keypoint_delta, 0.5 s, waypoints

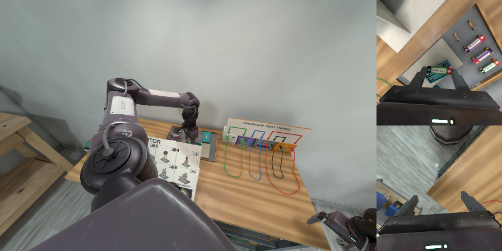R 517 624 62, 0 100 0, -57 0 82, 110. L 8 615 518, 0 100 0, -50 0 86, 63. Base. Head 55 43. Camera 705, 0 68 73, 100 0 0

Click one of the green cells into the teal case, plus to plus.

R500499500500501501500500501 L533516498475500460524500543 B500500500 E499500
